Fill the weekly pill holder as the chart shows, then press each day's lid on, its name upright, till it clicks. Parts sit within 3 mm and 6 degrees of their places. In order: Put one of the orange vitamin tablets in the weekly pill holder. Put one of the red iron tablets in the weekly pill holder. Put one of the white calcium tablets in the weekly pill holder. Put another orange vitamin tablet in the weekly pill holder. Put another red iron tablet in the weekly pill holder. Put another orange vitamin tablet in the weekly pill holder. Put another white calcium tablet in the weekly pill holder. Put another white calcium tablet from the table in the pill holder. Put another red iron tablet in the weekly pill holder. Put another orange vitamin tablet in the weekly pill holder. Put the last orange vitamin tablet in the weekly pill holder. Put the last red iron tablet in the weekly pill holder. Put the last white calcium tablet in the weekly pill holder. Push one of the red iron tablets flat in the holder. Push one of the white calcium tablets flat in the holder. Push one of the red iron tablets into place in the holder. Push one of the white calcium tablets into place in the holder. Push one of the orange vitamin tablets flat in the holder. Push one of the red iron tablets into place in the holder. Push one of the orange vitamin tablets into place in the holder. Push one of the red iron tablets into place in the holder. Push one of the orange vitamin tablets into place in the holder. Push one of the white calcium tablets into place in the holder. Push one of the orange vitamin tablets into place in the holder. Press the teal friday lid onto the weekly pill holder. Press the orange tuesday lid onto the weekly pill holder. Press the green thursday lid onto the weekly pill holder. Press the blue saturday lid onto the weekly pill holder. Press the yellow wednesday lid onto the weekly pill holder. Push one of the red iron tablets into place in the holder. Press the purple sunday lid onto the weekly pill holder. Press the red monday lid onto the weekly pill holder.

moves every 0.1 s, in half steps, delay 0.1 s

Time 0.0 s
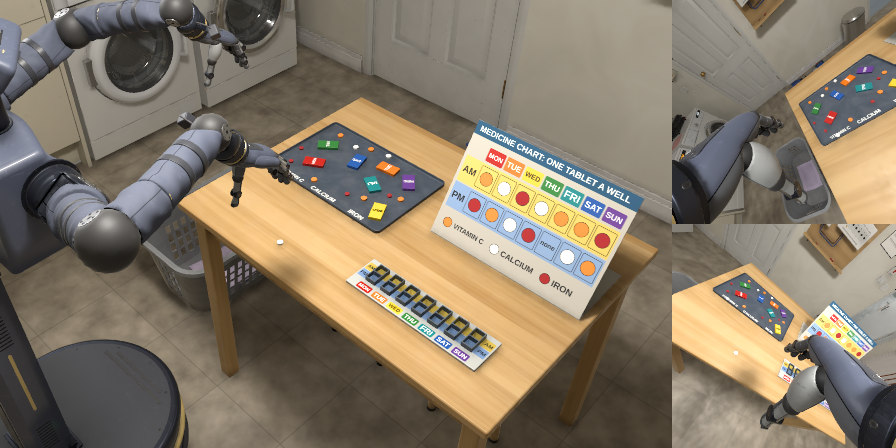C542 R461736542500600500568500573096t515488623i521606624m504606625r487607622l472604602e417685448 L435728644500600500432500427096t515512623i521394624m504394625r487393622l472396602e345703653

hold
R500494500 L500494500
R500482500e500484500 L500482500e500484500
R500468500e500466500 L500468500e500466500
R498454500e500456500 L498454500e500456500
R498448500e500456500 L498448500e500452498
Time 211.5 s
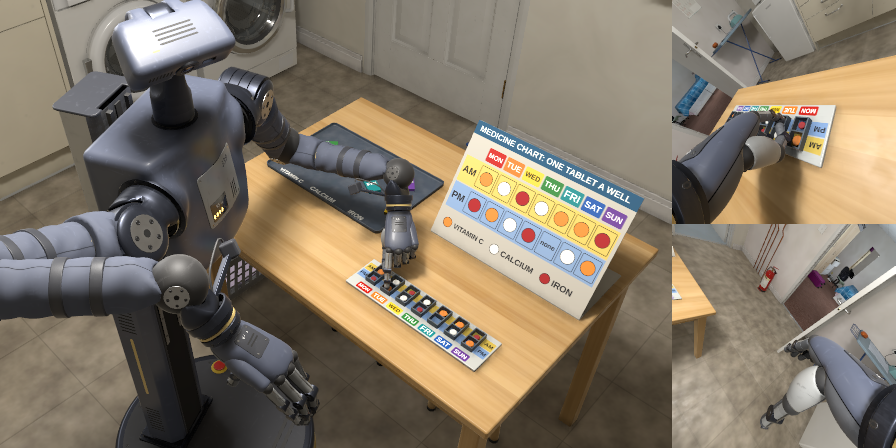C542 R479713402500600500594500467096t515488623i521606624m504606625r487607622l472604602e376662404 L535806554500600494499506600000t532422595i530389621m505460564r490462559l478463554e470764619

L502498498i497502501
L502494500
L502490500
L502482500i498501501
L502472500i500499500
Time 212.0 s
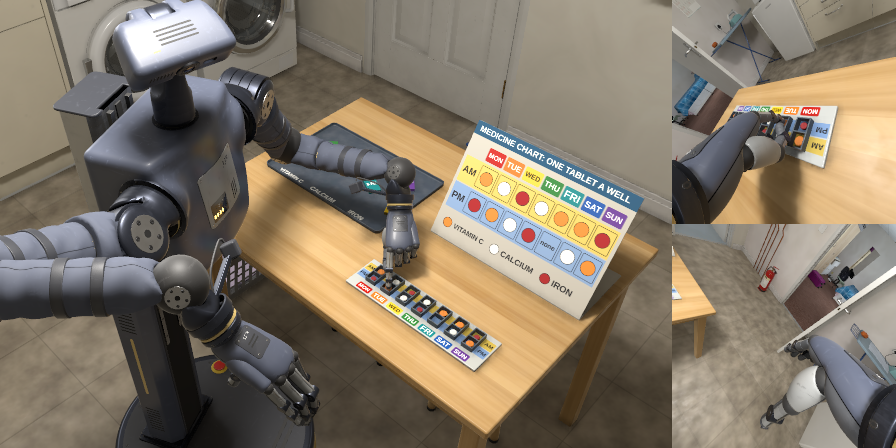C542 R479713402500600500594500467096t515488623i521606624m504606625r487607622l472604602e376662404 L535805554500600494499506600000t532422595i528391622m505460564r490462559l478463554e470764619

L512462500i501499500
L520458501
L514472500
L506490499
L500498500
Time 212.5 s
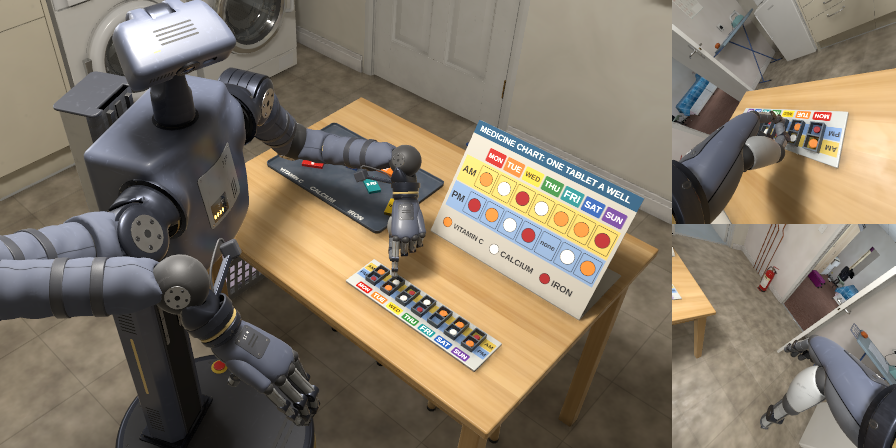C542 R479713402500600500594500467096t515488623i521606624m504606625r487607622l472604602e376662404 L538796554500600495499505600000t532422595i528390622m505460564r490462559l478463554e475762620

hold
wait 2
Lt500502502
Lt499515515i499501500m500501512
Lt494547531i497503502m500489541r500500502l500500501
Lt488574528i496503502m500459557r500498505l501499503
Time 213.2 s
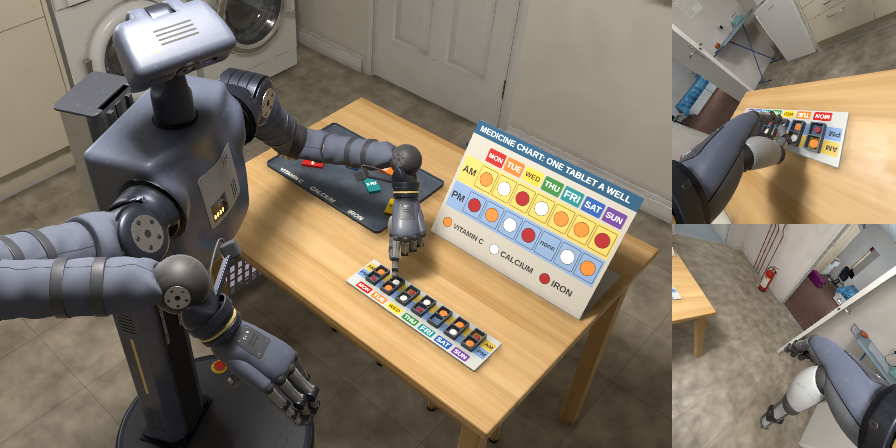C542 R479713402500600500594500467096t515488623i521606624m504606625r487607622l472604602e376662404 L538796554500600495499505600000t532429603i528391622m505462571r490462559l478463554e475762620

Lt486569515i496503502m501436546r500499505
Lt488549499m501443521r500498504l501499504
Lt493524495r500500502l500500501
Lm500489499r500499501l500500501
Lr500499501l500499501
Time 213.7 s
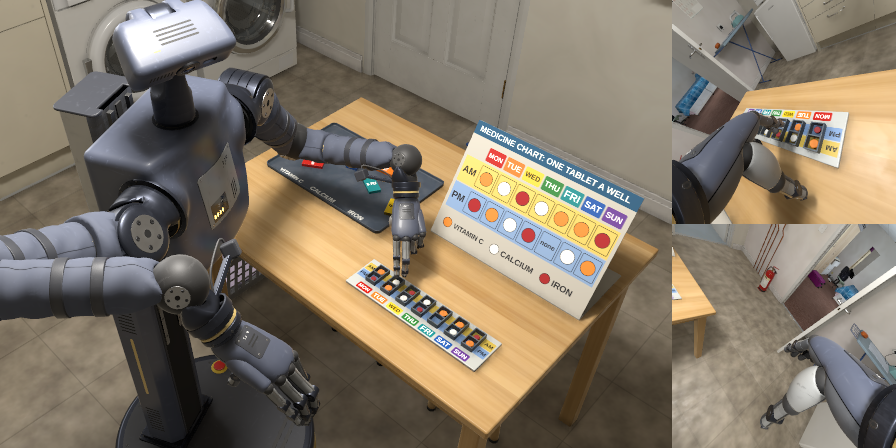C542 R479713402500600500594500467096t515488623i521606624m504606625r487607622l472604602e376662404 L538796554500600495499505600096t517508624i524394624m506397626r490461565l479462558e475762620

hold
hold
hold
L498500514502498500500t500496501i500502500m500503500
L495500530504496501500t500483502i500510501m500511500e484494512
L490500559504494501500i500513501m500513501e469486525
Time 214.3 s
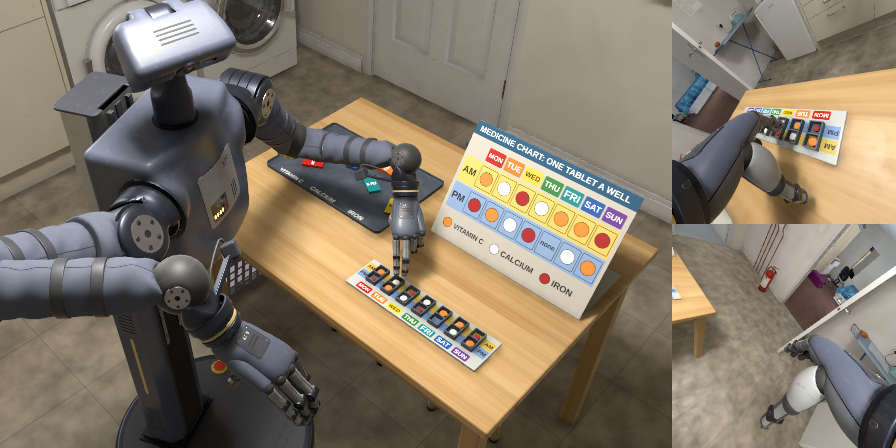C542 R479713402500600500594500467096t515488623i521606624m504606625r487607622l472604602e376662404 L538796556500600496498504600096t515510623i523396625m506396625r490460566l479461559e475762621

L486502583504492501500t500492501i500514501m500513501e457476538
L485502603506492499500t500496500i500506500m500505500e450470545
L484502611506490499500i500504500m500505500e447470542
L483502615504490501500t500494500i500499500m500500499e446472534
L483502615502490502500t500499500i500502500m500502500
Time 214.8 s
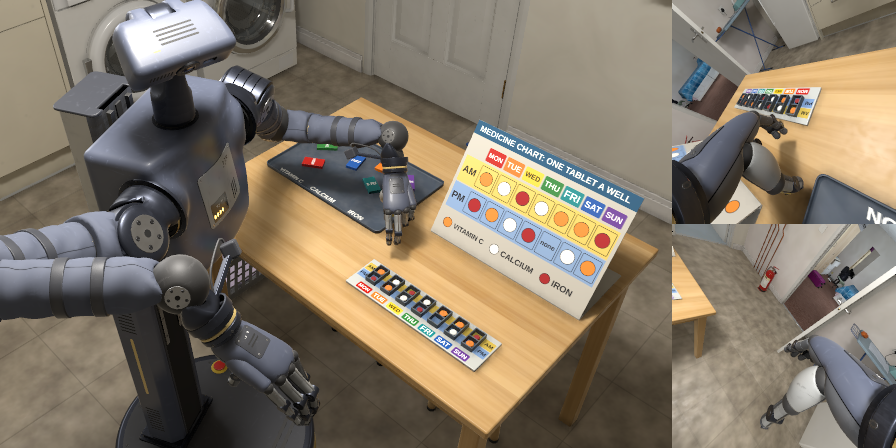C542 R479713402500600500594500467096t515488623i521606624m504606625r487607622l472604602e376662404 L534796581501600500490500599070t515496625i523410625m506410625r490460566l479461559e463756630

L483502615500490500500t500496500i500502500m500502500
L483504615500490500500t500501500i500502500m500501500
L483504615502490500500
L484504613502490500500
L482504611502490502500
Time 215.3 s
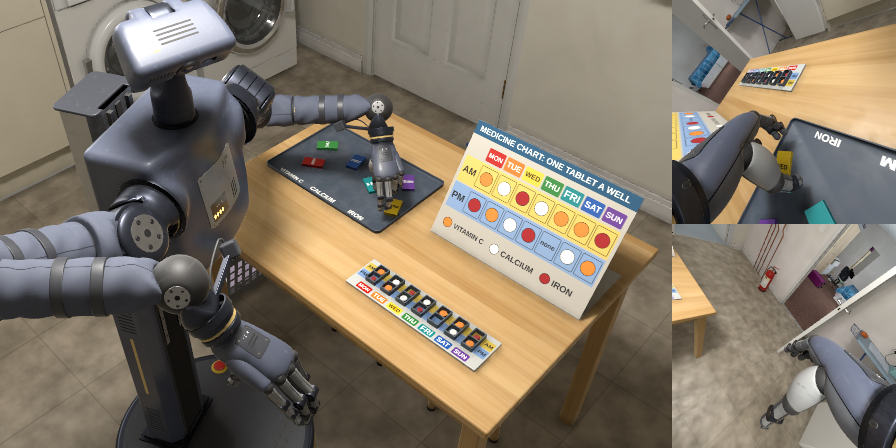C542 R479713402500600500594500467096t515488623i521606624m504606625r487607622l472604602e376662404 L529797612501600500480500598067t515494625i523412625m506411625r490460566l479461559e451750636

L483502605502492502500
L489502579502494500500
L494502552500496500500
L498500524500498500500
hold
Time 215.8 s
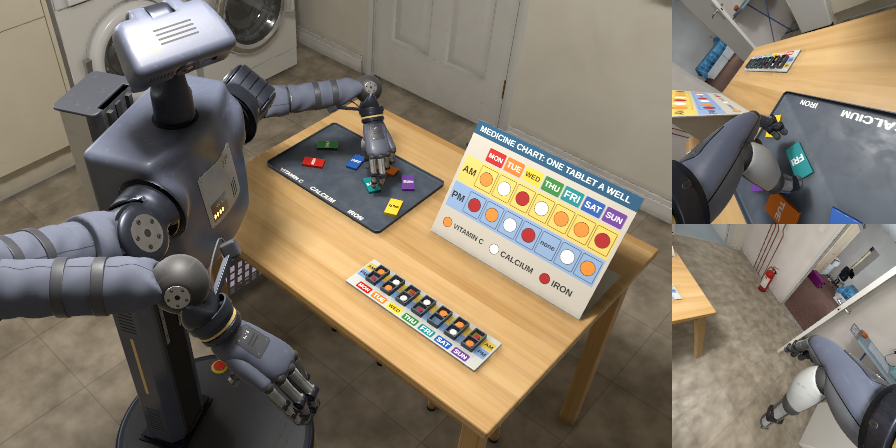C542 R479713402500600500594500467096t515488623i521606624m504606625r487607622l472604602e376662404 L526797634500600499474501597068t515494625i523412625m506411625r490460566l479461559e448747638

hold
hold
hold
L498518500500498500500
L498534500
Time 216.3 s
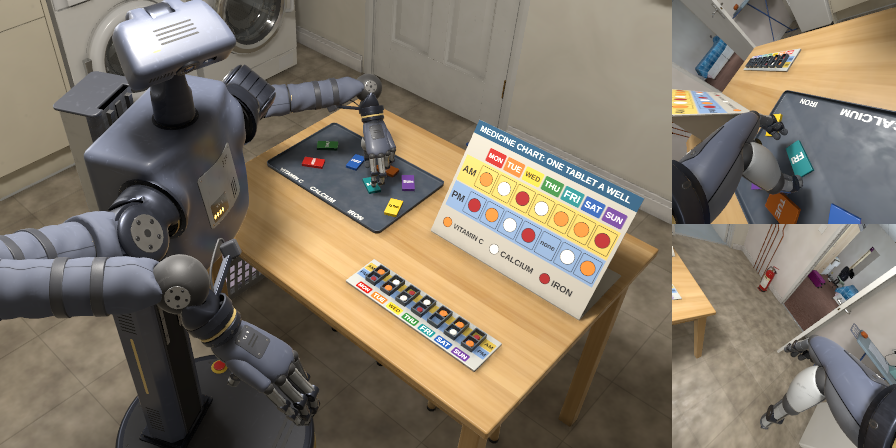C542 R479713402500600500594500467096t515488623i521606624m504606625r487607622l472604602e376662404 L526797634500600500474500597068t515494625i523412625m506411625r490460566l479461559e448746638

L500538498
L502530500
L500520500
L500512500
hold
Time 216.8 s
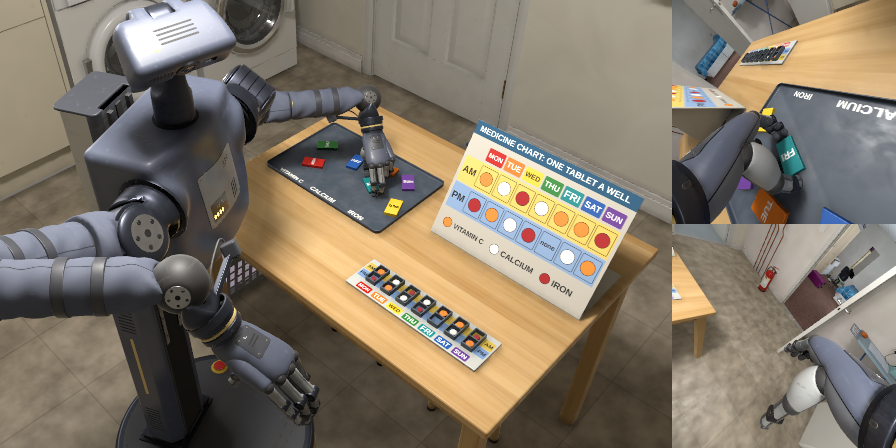C542 R479713402500600500594500467096t515488623i521606624m504606625r487607622l472604602e376662404 L526806634500600500474500596068t515494625i523412625m506411625r490460566l479461559e449749636

hold
Lt499497500i500504500m500504500
Lt500496500m500505500
Li500504500
Lt500496500i500505500m500505500
Lt500496500m500505500
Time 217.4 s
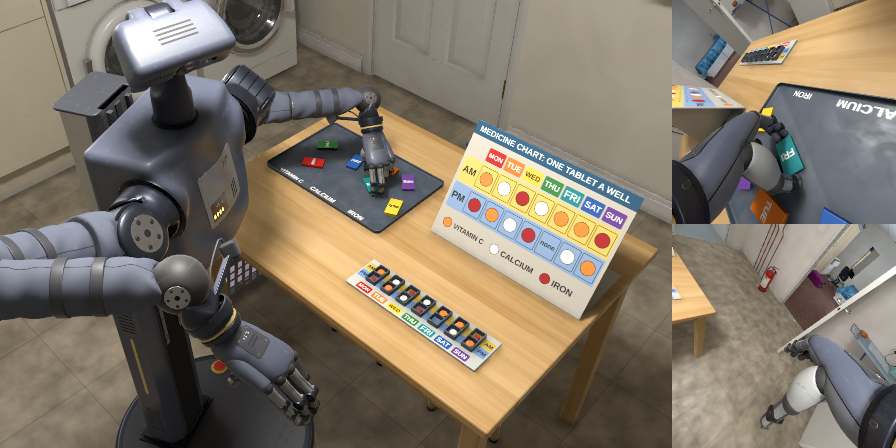C542 R479713402500600500594500467096t515488623i521606624m504606625r487607622l472604602e376662404 L526806634500600500473500596063t515493625i523415625m506416625r490460566l479461559e449749636

Lt500496500i500505500m500505500
Lt499500500i500505500m500501500
Lm500499500
Lt500499500i501500500m501500500
Lt501489499i500504499m500505499r500500499l500500499
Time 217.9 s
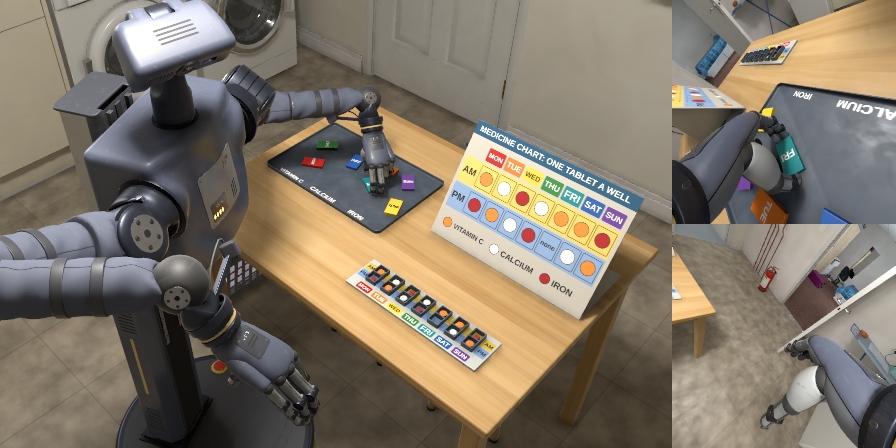C542 R479713402500600500594500467096t515488623i521606624m504606625r487607622l472604602e376662404 L526806633500600500474500596058t515492625i523419626m506419625r490460566l479461559e449749636

Lt502478498i499509499m500510498r500500497l501500497
Lt502472496i499513499m499513498
Li499512499r500500497
Lt502472495i499514498m500514497r499500497l501500498
Ll500500498
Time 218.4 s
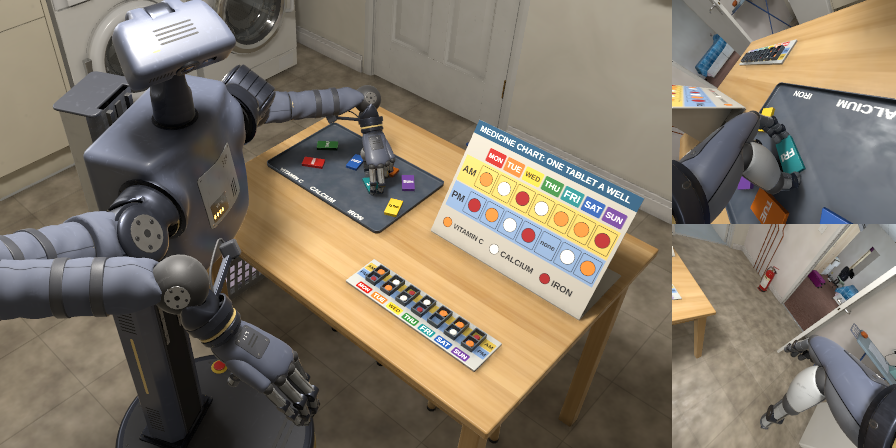C542 R479713402500600500594500467096t515488623i521606624m504606625r487607622l472604602e376662404 L526806634500600500474500596054t515489624i524420625m506420625r491460562l479461556e449749636

Lr500500497l500500498
Lr500499497l500500498
hold
L498494500r500499498l500499498
L500486498
L504474487500504500500r500499498
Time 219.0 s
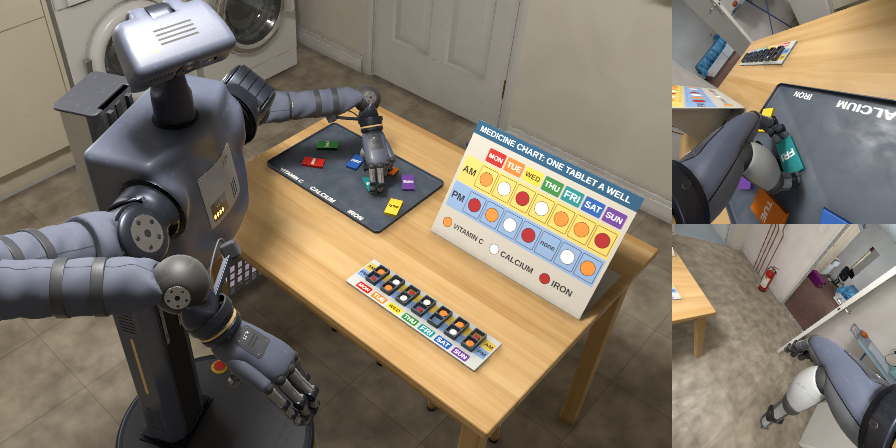C542 R479713402500600500594500467096t515488623i521606624m504606625r487607622l472604602e376662404 L526805634500600500473500596054t515489624i524420625m507420625r490459558l479460553e449749636

L509468469502508500500
L516464442502514500500l500499499
L522466414500522500500
L529474397498526500500r499499499l500499499
L531482387498528500500
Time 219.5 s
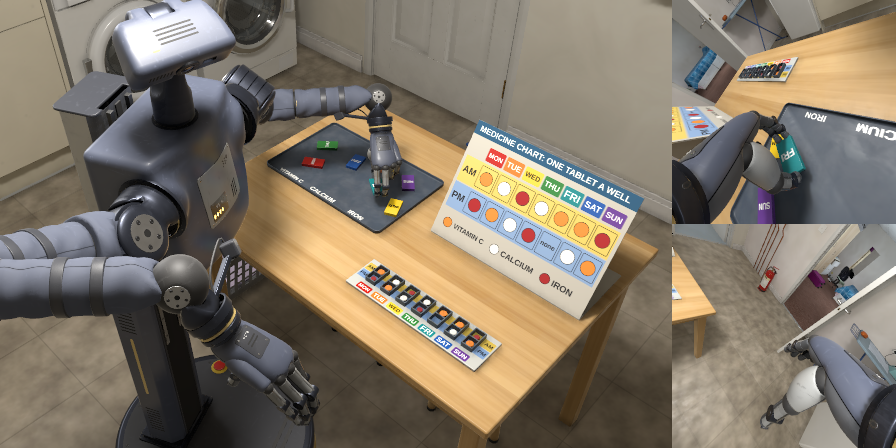C542 R479713402500600500594500467096t515488623i521606624m504606625r487607622l472604602e376662404 L529797621500600501484499599054t515489624i524420625m507420625r490458556l478459551e452748637

L531492386500530500500
L531498386500530500500
L533500386498528500500
L533500384498528500500
L533500384498530500500
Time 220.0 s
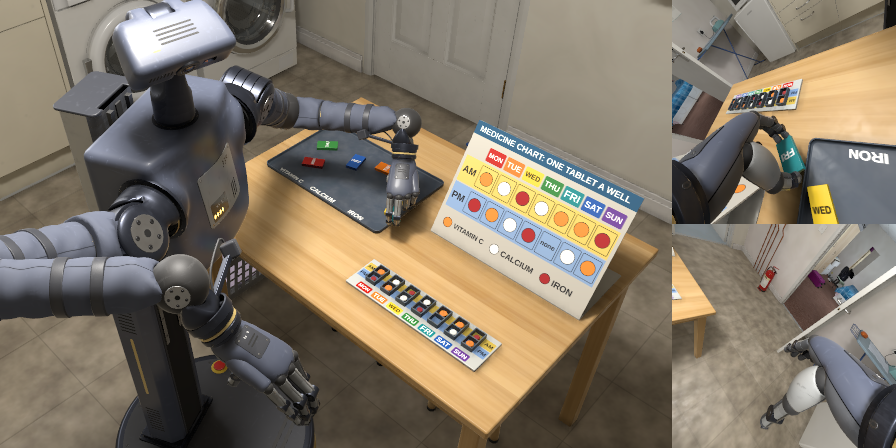C542 R479713402500600500594500467096t515488623i521606624m504606625r487607622l472604602e376662404 L537795591500600501511499599054t515489624i524420625m507420625r490457556l478459551e469749635

L531500384498530500500
L531500384498528500500
L533498386500528500500
L533498386500530500500
L531500384498530500500
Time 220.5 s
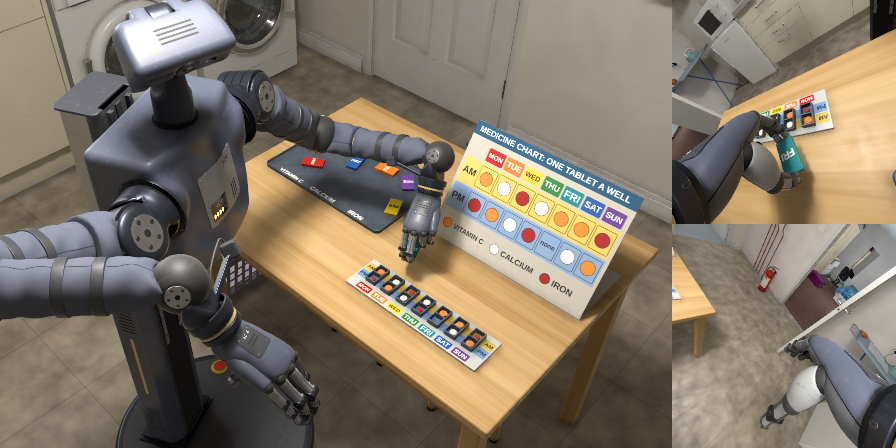C542 R479713402500600500594500467096t515488623i521606624m504606625r487607622l472604602e376662404 L547795556500600501540499591054t515489624i524420625m507420625r490457556l478459551e492756618

L531504384498530500500
L531508386498528498500
L531510387500528498500
L529510395500526500500
L521510420498520500500
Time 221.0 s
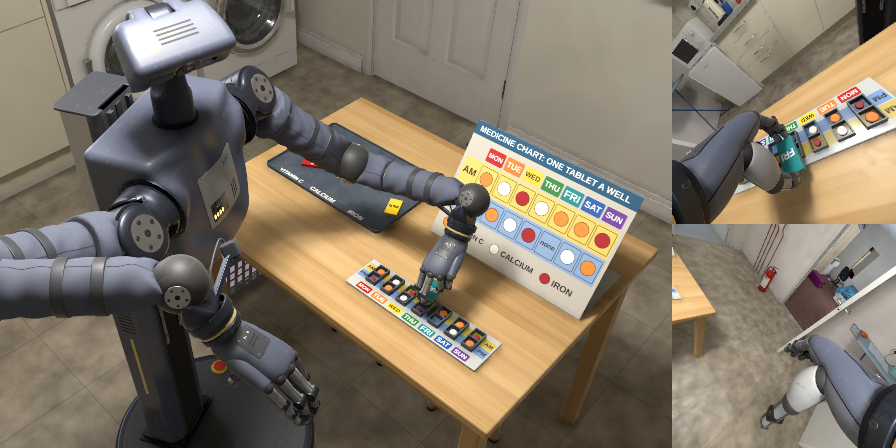C542 R479713402500600500594500467096t515488623i521606624m504606625r487607622l472604602e376662404 L556797525500600501564500577054t515489624i524420625m507420625r490457556l478459551e511757591

L512510449498514498500
L506506477
hold
hold
hold
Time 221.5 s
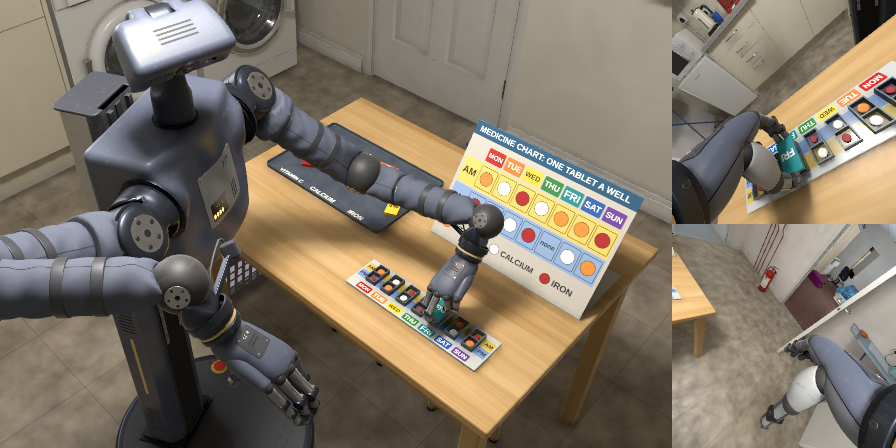C542 R479713402500600500594500467096t515488623i521606624m504606625r487607622l472604602e376662404 L558799516500600500570500571054t515489624i524420625m507420625r490457556l478459551e517754577

hold
L502510502
L504518503
L502518500
L500514500
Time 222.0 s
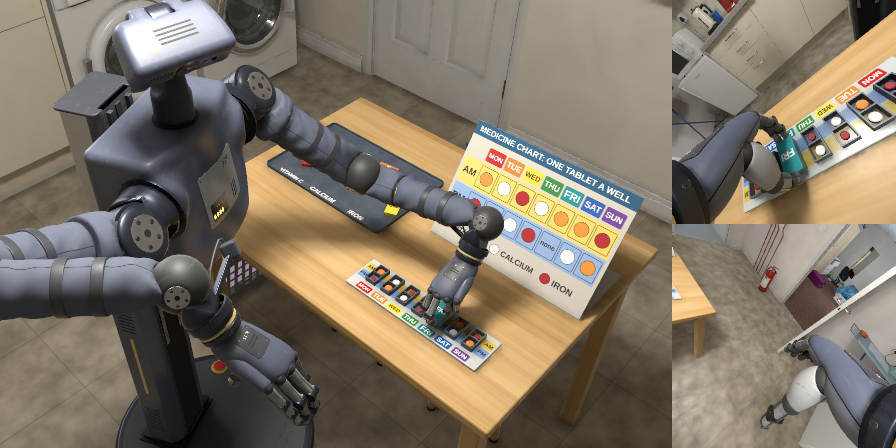C542 R479713402500600500594500467096t515488623i521606624m504606625r487607622l472604602e376662404 L559801516500600500570500571054t515489624i524420625m507420625r490457556l478459551e516755577

L500512500
L500514502
L500518502
L500522502
hold
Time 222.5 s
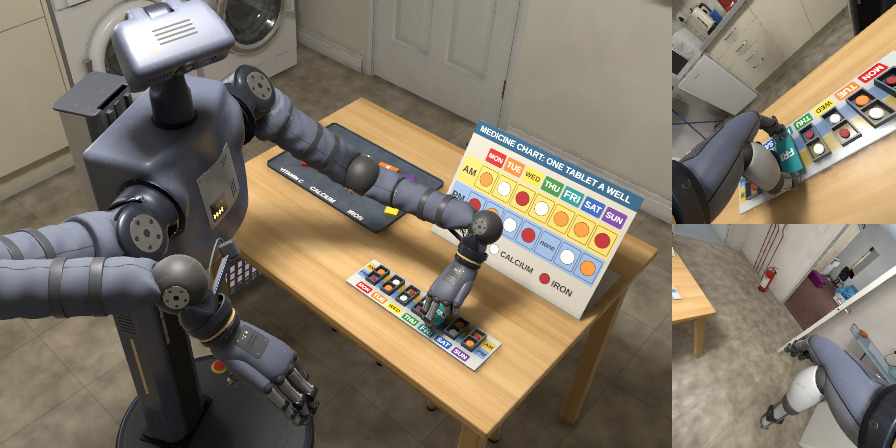C542 R479713402500600500594500467096t515488623i521606624m504606625r487607622l472604602e376662404 L558804516501600499570500571054t515489624i524420625m507420625r490457556l478459551e516755577

L502518502
L502518502502500502500
hold
hold
L502508502
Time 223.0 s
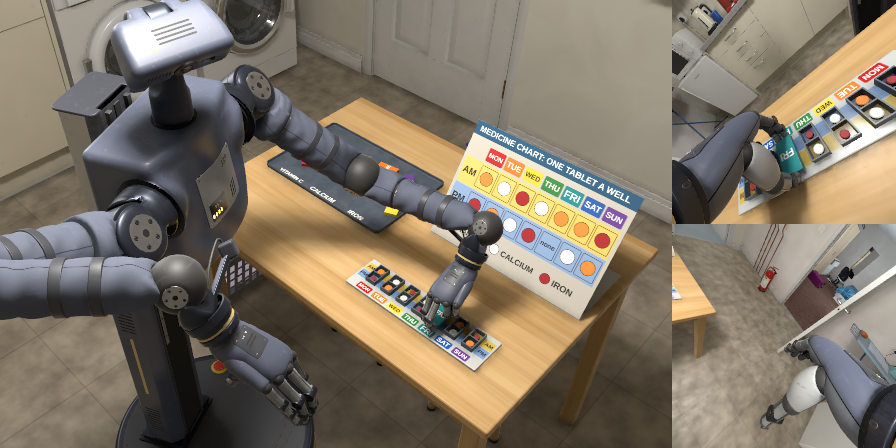C542 R479713402500600500594500467096t515488623i521606624m504606625r487607622l472604602e376662404 L558804516500600499570500571054t516489624i524421625m507421625r490457556l478459551e516755576

L502498502t501479497i499510499m499510498
Lt500493500i500503500m500504500
L500500502t500501500i500499500m500499500
L500500502t500502500i500498500m500498500
Lt500503500i500497500m500497500
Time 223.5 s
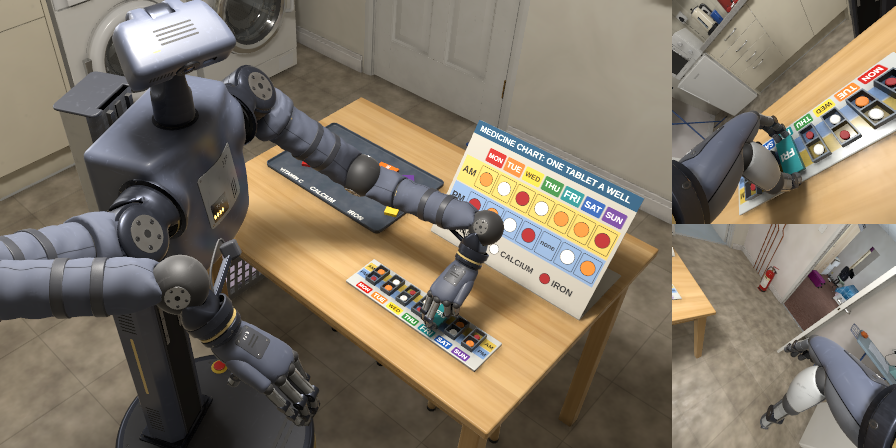C542 R479713402500600500594500467096t515488623i521606624m504606625r487607622l472604602e376662404 L558803516500600500570500571057t515491624i524419625m507419625r490457556l478459551e516755577

Lt500504500i500496500m500497500
Lt500505500i500494500m500494500r500500503l500500503
Lt500503500r500501504l500501503
Lt500501500r500502507l501502506
Lt500499500r500501504
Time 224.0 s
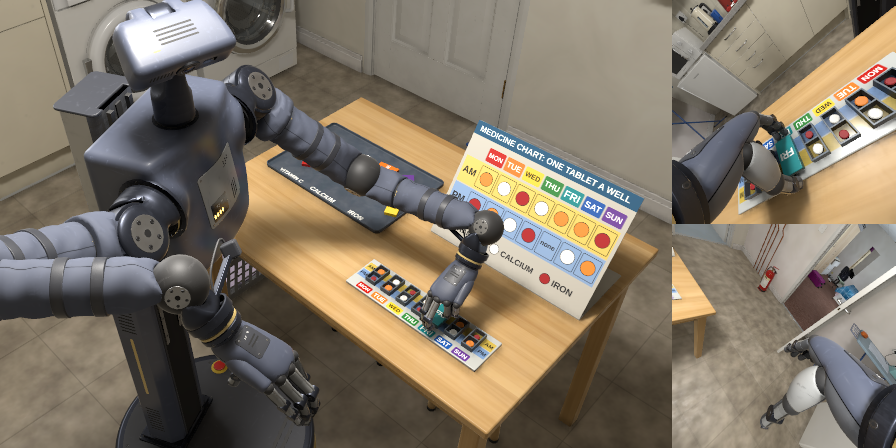C542 R479713402500600500594500467096t515488623i521606624m504606625r487607622l472604602e376662404 L559803516500600500570500571069t515496624i524412625m507412625r490458559l478459554e516755577

Lr500499504l500500503
Lr500500502l500500502
Lr500500502
hold
Lr500500501l501500501
Lr500501501
L500492500
L500484502r500501501
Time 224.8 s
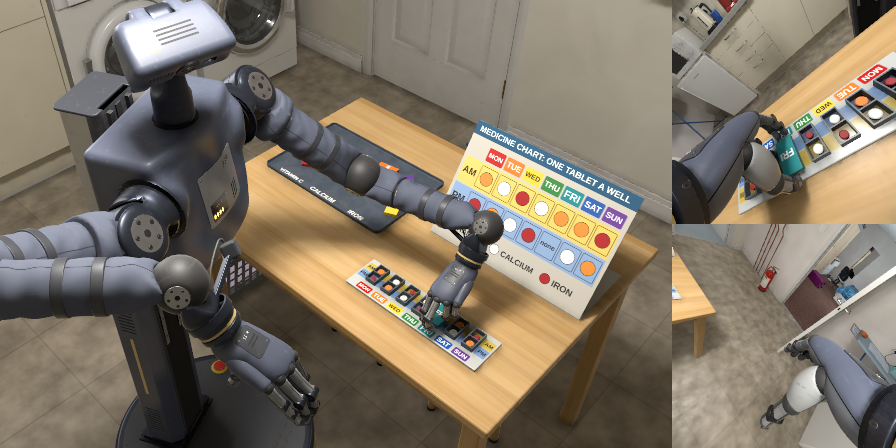C542 R479713402500600500594500467096t515488623i521606624m504606625r487607622l472604602e376662404 L559803516500600500570500571068t515495624i524412625m507412625r490459565l478461559e516755577

L498474514500494500500
L495470532500488500500
L490472563500478500500
L487476589500468500500
L484486609500462500500
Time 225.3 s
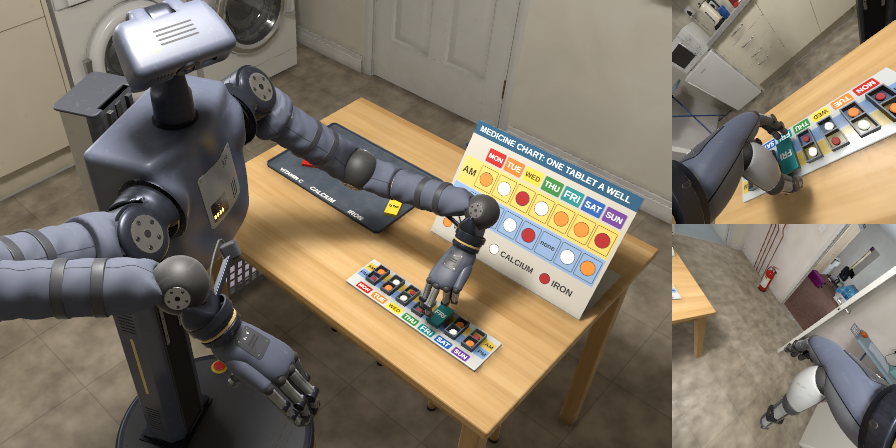C542 R479713402500600500594500467096t515488623i521606624m504606625r487607622l472604602e376662404 L557797523500600500563500577068t515495624i524412625m507412625r490460566l479460559e514756585

L481496616500458500500e432512604
L480500620500456502500
L481500618500456502500
L483500619500456500500
L481502618500456500500
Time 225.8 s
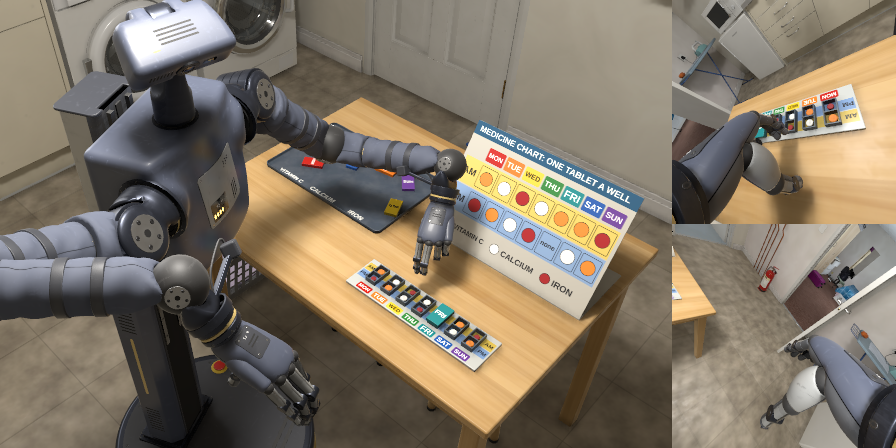C542 R479713402500600500594500467096t515488623i521606624m504606625r487607622l472604602e376662404 L553795554500600500529500596068t515495624i524412625m507412625r490460566l479460559e495757613

L481500618500458500500e417478572
L483500619502458500500e418480557
L483502619502456500500
L481502618500456500500
L480500620500456500500
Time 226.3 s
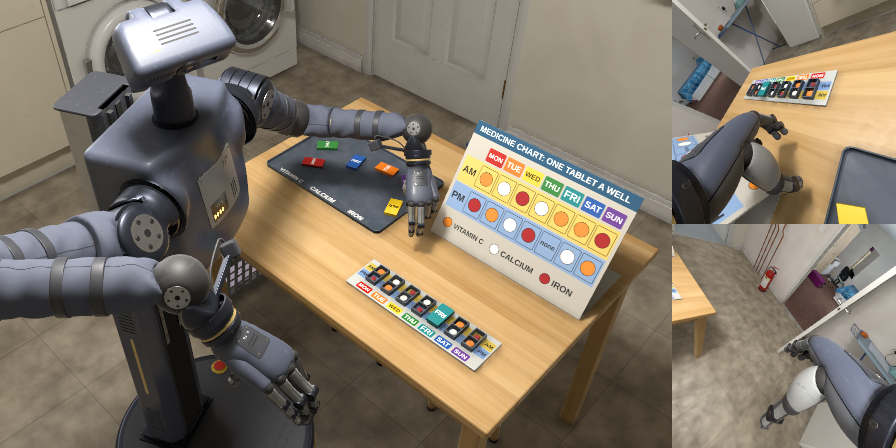C542 R479713402500600500594500467096t515488623i521606624m504606625r487607622l472604602e376662404 L548795583500600500492500600068t515495624i524412625m507412625r490460566l479460559e473752632

L482500621502458500500
L483502619502458502500
L483502619502456502500
L483504619502456500500
L481508618502456500500
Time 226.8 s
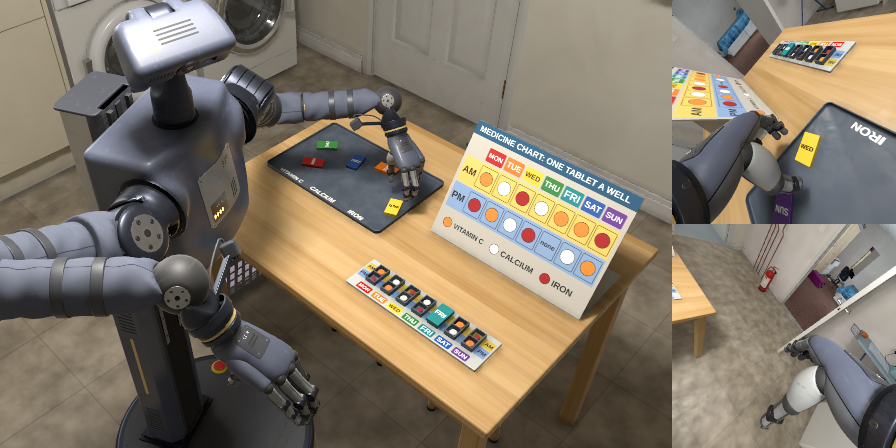C542 R479713402500600500594500467096t515488623i521606624m504606625r487607622l472604602e376662404 L543795619500600500449500586068t515495624i524412625m507412625r490460566l479460559e455749636

L481510616500458500500
L482510609500460500500
L489510581502470500500
L492510551502480502500
L496506526
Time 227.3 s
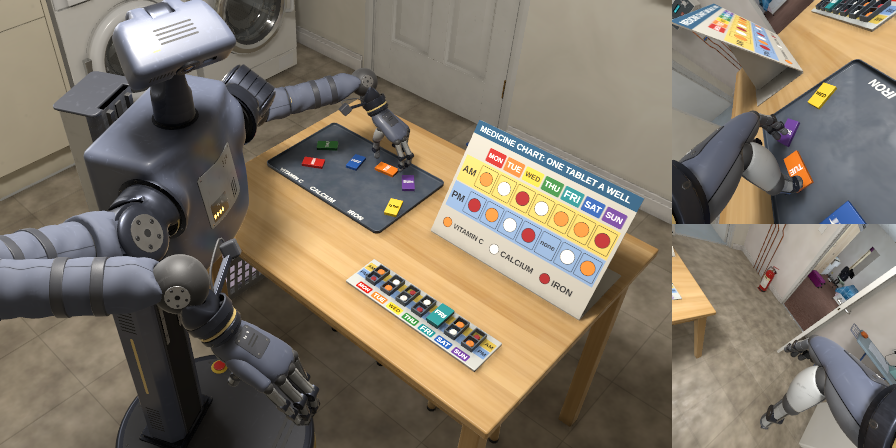C542 R479713402500600500594500467096t515488623i521606624m504606625r487607622l472604602e376662404 L538797648500600500422501562068t515495624i524412625m507412625r490460566l479460559e449749636

hold
hold
hold
hold
L500518498500498498500
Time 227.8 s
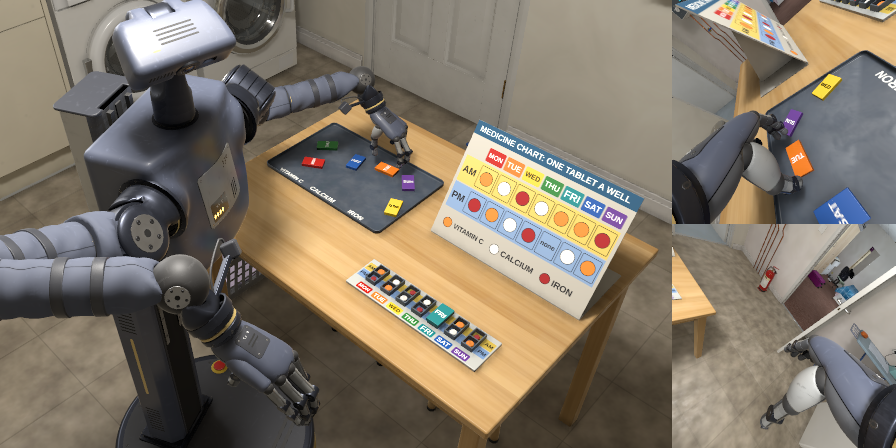C542 R479713402500600500594500467096t515488623i521606624m504606625r487607622l472604602e376662404 L537797651500600500419500559068t515495624i524412625m507412625r490460566l479460559e449749636

L500534500
L498538500500500500500
L500530500
L500520500
L500510500
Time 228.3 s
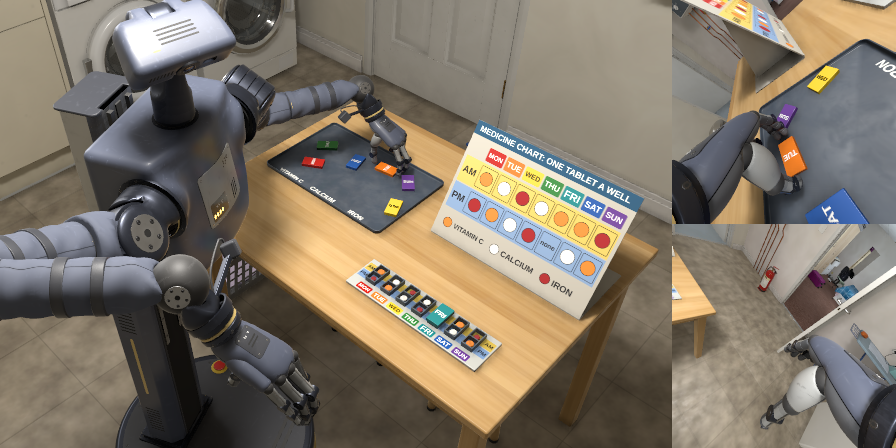C542 R479713402500600500594500467096t515488623i521606624m504606625r487607622l472604602e376662404 L537805651500600500419500559068t515495624i524412625m507412625r490460566l479460559e449751634

L500504500
hold
hold
Lt500496500i500505500m500504500
Lt500495500m500505500
Lt500495500i500506500
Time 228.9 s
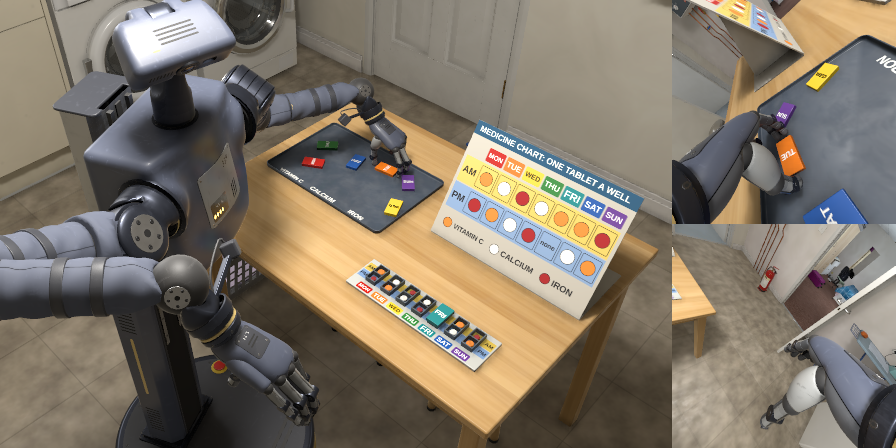C542 R479713402500600500594500467096t515488623i521606624m504606625r487607622l472604602e376662404 L537806651500600500419500559067t515494624i524412625m507412625r490460566l479460559e449752634

Lt500495500i500505500m500505500
Lt500495500i500505500m500505500
Lt499500500i500501500m500505500
Lt500496500i500502500m500501500
Lt501485499i499507500m500505499r500499498l500500498
Lt502474496i499511499m500509498r500500497
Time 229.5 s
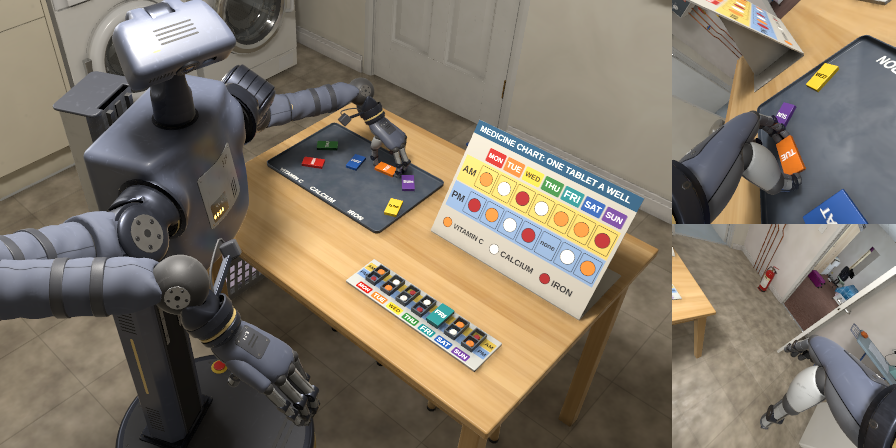C542 R479713402500600500594500467096t515488623i521606624m504606625r487607622l472604602e376662404 L537806651500600500419500559058t515491624i524418625m506419625r490460566l479460559e449752634

Lt502473496i499513499m499512498l501500497
Lt501473495i499515498m499514497r500500497
Lr500500497l501499498
Ll500500498
Lr500500497l500500498
hold
Lr500499497l500499498
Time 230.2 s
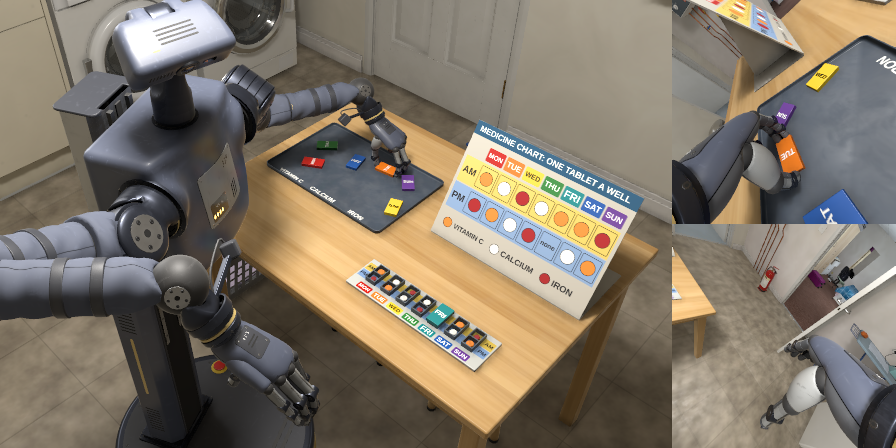C542 R479713402500600500594500467096t515488623i521606624m504606625r487607622l472604602e376662404 L537806651500600500419500559054t515488624i524419625m506419625r490460560l479460554e449752634

L500494500
L498486498
L500474486500506500500t502473495r500499498l500499498
L499468467500514500500
L500464437500528500500
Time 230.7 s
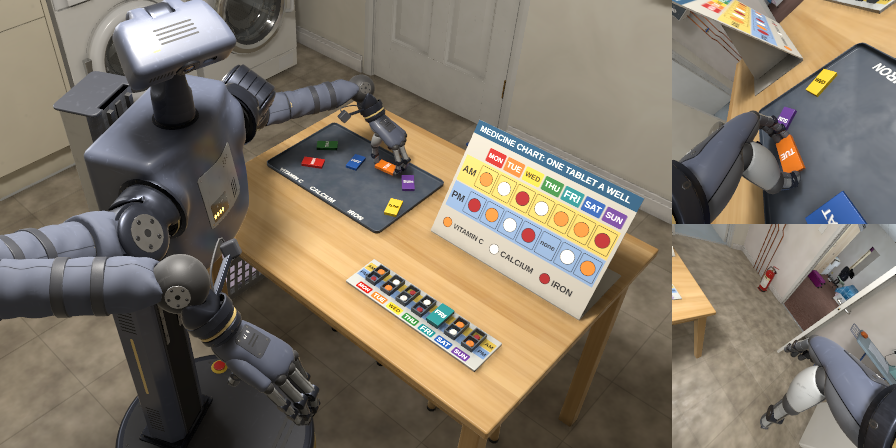C542 R479713402500600500594500467096t515488623i521606624m504606625r487607622l472604602e376662404 L537803650500600500420500560054t515488624i524419625m506419625r490459557l478459552e449751634

L498466411500540500500r500498499
L495474392500548500500
L495482382500552502500
L496490378498554502500
L498498378498556500500
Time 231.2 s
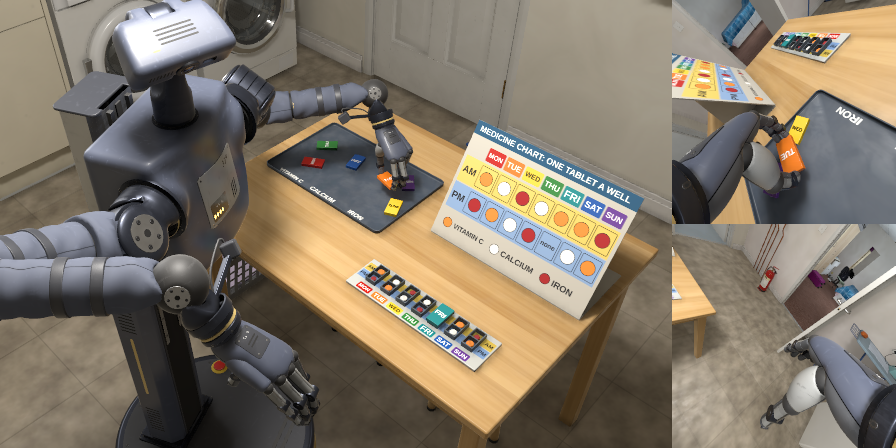C542 R479713402500600500594500467096t515488623i521606624m504606625r487607622l472604602e376662404 L536795622500600501452499587054t515488624i524419625m506419625r490457556l478458551e450750636

L498500378498556500500
L498500378498554500500
L498500378498554500500
L498500378498554500500
L496500378498554500500
